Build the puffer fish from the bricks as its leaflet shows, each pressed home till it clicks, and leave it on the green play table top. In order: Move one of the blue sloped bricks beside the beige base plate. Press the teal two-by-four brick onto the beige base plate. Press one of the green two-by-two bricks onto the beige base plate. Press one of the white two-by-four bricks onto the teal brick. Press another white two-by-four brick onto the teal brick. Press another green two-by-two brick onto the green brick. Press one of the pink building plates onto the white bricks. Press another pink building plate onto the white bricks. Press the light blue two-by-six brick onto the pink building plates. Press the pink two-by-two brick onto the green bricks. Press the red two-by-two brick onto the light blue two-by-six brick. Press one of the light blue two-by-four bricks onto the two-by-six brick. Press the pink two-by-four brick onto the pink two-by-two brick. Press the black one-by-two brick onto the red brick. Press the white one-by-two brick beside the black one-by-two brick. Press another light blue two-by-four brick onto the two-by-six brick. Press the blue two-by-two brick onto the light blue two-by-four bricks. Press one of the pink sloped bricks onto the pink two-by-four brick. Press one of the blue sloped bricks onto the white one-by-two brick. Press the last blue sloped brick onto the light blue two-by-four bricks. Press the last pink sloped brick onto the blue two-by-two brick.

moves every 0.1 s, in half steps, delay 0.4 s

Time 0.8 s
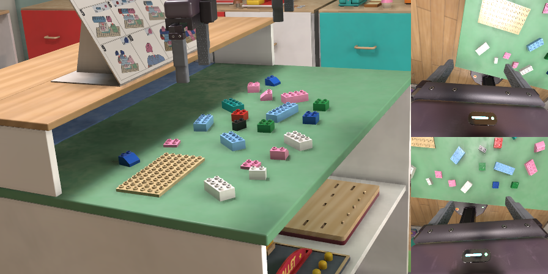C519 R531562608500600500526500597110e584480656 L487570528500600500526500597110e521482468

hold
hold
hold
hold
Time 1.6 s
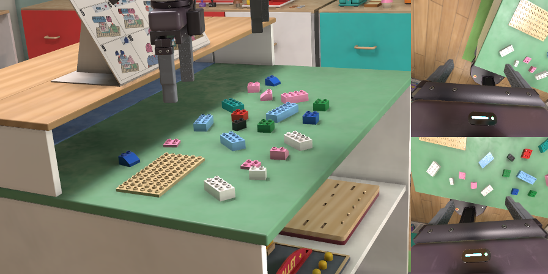C519 R522562590500600500518500598110e570480642 L484569508500600500518500598110e522482449

hold
R496504501 L498502498
R488510498500502500500 L494504491500498500500
R475520498502504502500e494490491 L493504479500494500500
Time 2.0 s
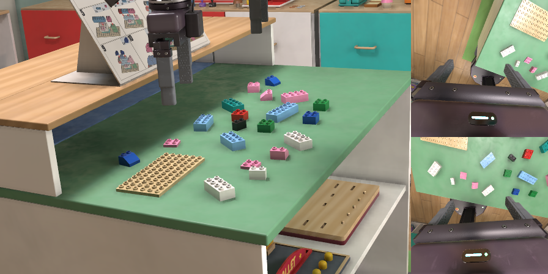C519 R522562589500600500518500598110e570480641 L484569507500600500518500598110e522482448

R457534499505508505500e485486480 L490504461500488500500
R439546498505512507460e470496475 L487504445500484500500
R426556496505514507460 L485504432500482498500
R416564495506514509460 L485504423500480498500
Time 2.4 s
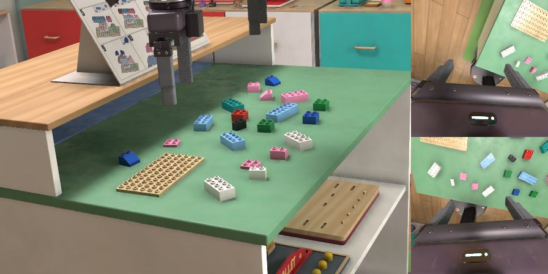C519 R520564589499600501520499598110e568479640 L483569505499600500516500599110e523482447

R412568496506516511500 L484504428500480500500
R412568496506516513460e449546472 L486502439500484500500
R413568498506516513460 L491502459500488500500
R413568498504518512473e454554467 L494502477500492500500
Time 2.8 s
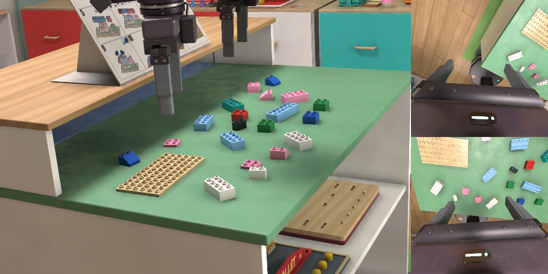C519 R502577588493600506531496595100e557482632 L480570488500600500500500600110e527484437

R413568498504518512500e458562466 L496502490
R413568498504516513500e464564465
R411568498504516513500e468574463
R411568498504516513500e471586458
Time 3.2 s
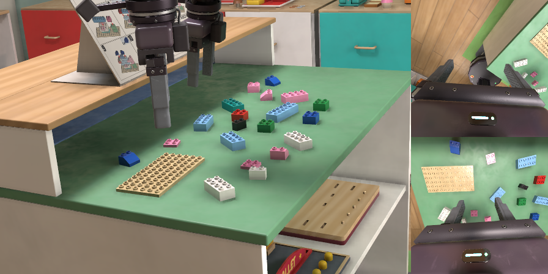C519 R485590588487598511542496590052e544494623 L479569479500600501492499600110e530486431

R415570498504514513500e478584453 L498504500e507498493
R421568499504512513500e483580446 Le509494494
R433560499502512510500e491570447
R449554500501508508500e497554454
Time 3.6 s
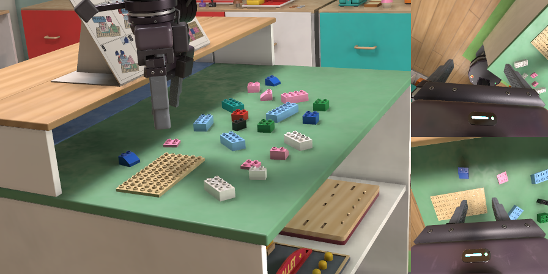C519 R464606587479596517555497583052e536511612 L479569479500600500492500600110e530486431

R470542501503504506500e502532473
R484528501
hold
R494508503
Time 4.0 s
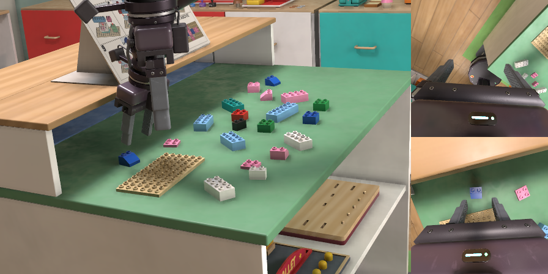C519 R452617586474594520561500579052e533527598 L479570479500600500492500600110e530485431

hold
hold
hold
hold
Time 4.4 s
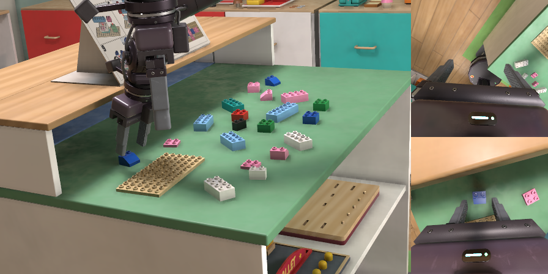C519 R451620586473594521561500579052e533530595 L479570479500600500492499600110e530485431

R494506501 L496502503
R490510502 L495504505
hold
hold
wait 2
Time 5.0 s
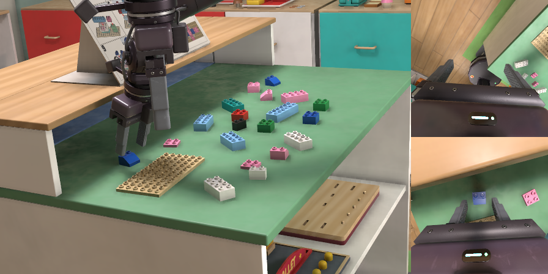C519 R450621586473594521561500579052e533531594 L479570479500600500492500600110e530485432

R489520506500502500500
R484536511498504500500
R485538508
R487526506500500500460
R490516504500500500460
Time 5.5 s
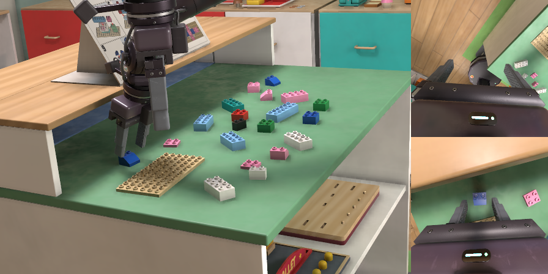C519 R450621586473594521562500579052e533532592 L479570479500600500492500600110e530485432

R490508502500500500460
R490506502500500500460
R490506502500500500468
hold
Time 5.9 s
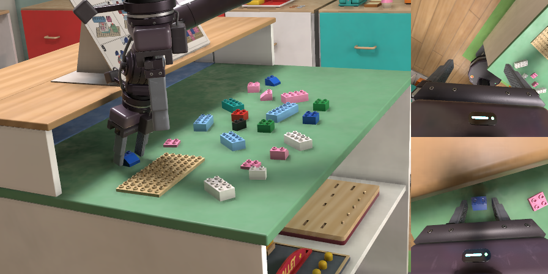C519 R449626588473594521563500578047e533536585 L478570479500600500492500600110e530485432

hold
R494498499
R499488494500498498500
R512480488499488496500
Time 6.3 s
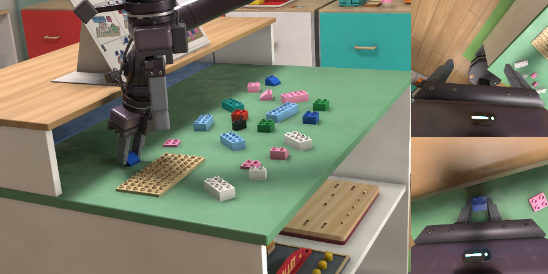C519 R449626588473594521563500578031e533536586 L478570479500600500492499600110e530485432

R527478479499474494500
R542480473498456490500
R557488464496442488500e514464589
R566498459496430488500e522466584
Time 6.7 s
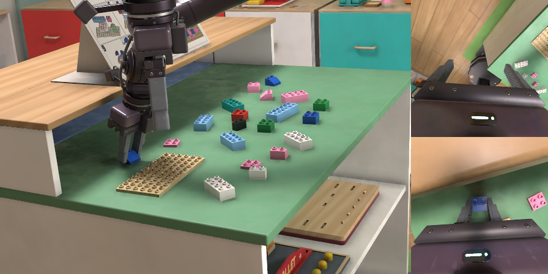C519 R449624587473594521561500579031e533532593 L478570479500600500492499600110e530485432

R572504456496422490500e527474577
R572506454495420495500e527478568
R573506454493420497500e531480564
R572504456494420501500e529480556
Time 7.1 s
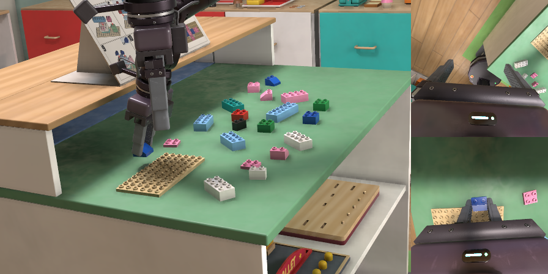C519 R461619580473596510528498596031e536525611 L478570479500600500492499600110e530485432

R570506456493422505500e528484548
R563508461493432507500e527488542
R551512467493444509500e521494531
R535520478495460507500e516498522
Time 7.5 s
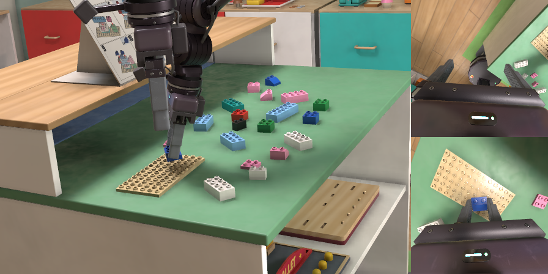C519 R477619570476597491467501594031e542521624 L478570479500600500492499600110e530485432

R520526489497476505500
R509528494
R502528500500498500500
R496520501
